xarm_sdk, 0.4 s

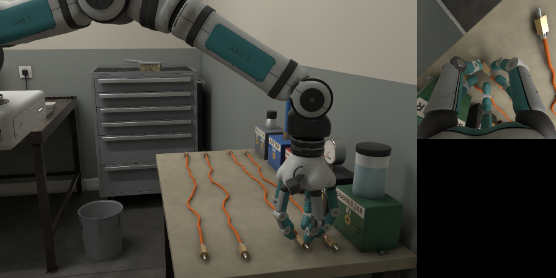R 710 -278 30, -1 -3 -100, 1 100 -3, 38, tips 0 -27 147, 26 -8 147, 16 22 146, -16 22 146, -26 -8 147. Base. Camera 410 -897 384, 18 95 -26, 98 -19 0
arm.set_servo_cartesian([710.5, -277.6, 29.9, -178.1, -0.5, 179.4])
arm.set_gripper_position(205)
arm.move_thumb(0.0, -26.9, 146.5)
arm.move_index(25.6, -8.3, 146.5)
arm.move_middle(15.9, 22.0, 146.5)
arm.move_ring(-15.9, 21.9, 146.5)
arm.move_little(-25.6, -8.3, 146.5)
base.move(0.0, 0.0, 0.0)

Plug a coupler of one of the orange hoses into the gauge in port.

arm.set_servo_cartesian([710.2, -279.3, 17.7, -178.0, -0.1, 179.9])
arm.set_gripper_position(207)
arm.move_thumb(0.0, -26.8, 146.9)
arm.move_index(25.4, -8.3, 146.7)
arm.move_middle(16.0, 22.2, 146.6)
arm.move_ring(-16.0, 22.2, 146.6)
arm.move_little(-25.4, -8.3, 146.7)
base.move(0.0, -0.1, 0.0)
